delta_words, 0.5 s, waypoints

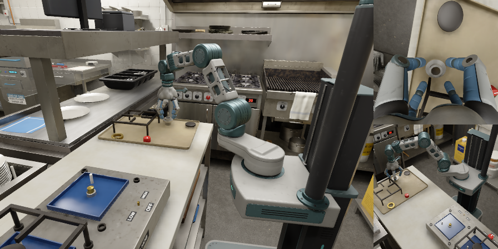R -98 433 1173, 0 100 0, -65 0 -76, 70, tips 0 -44 157, 44 0 157, 0 45 158, -45 0 158. Base. Camera 1400, 1 39 92, 100 -2 0

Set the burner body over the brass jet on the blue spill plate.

R down 32 near 1 tipaway 0 close 1i500500500m500500500r500500500 B500500500
